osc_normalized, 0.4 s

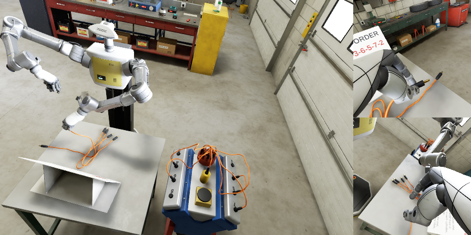R 438 -220 344, -3 -3 -100, 1 100 -3, 15, tips 15 29 134, 17 73 136, 7 47 80, -11 44 71. L 571 -96 174, -6 -38 -92, -93 36 -9, 0, tips 17 -42 133, 17 -62 134, 7 -48 68, -11 -46 61. Base. Camera 1423 586 1200, -75 -1 -66, -14 98 14

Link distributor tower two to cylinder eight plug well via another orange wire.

[0.000, 0.000, 0.000, 0.000, 0.000, 0.000, 0.71, 0.000, 0.000, 0.000, 0.000, 0.000, 0.000, 0.000, 0.000, 0.000, 0.000, 0.000, 0.000, 0.021, 0.383, 0.292, -0.183, -0.038, -0.117, 1.00, 0.000, 0.000, 0.000, 0.000, 0.000, 0.000, 0.000, 0.000, 0.000, 0.000, 0.000, 0.000, 0.000, 0.000, 0.000]
